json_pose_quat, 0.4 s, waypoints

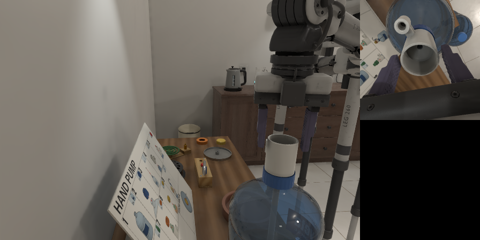R 759 351 333, 0 -1 -100, -71 70 0, 62. Base. Camera 1105 607 504, -45 -84 -31, -88 48 -2
{"arm": {"position": [0.759, 0.351, 0.333], "rotation": [0.001, 0.387, -0.922, 0.002], "gripper": 0.062}, "base": [0.000, 0.000, 0.000]}

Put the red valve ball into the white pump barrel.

{"arm": {"position": [0.758, 0.348, 0.352]}}
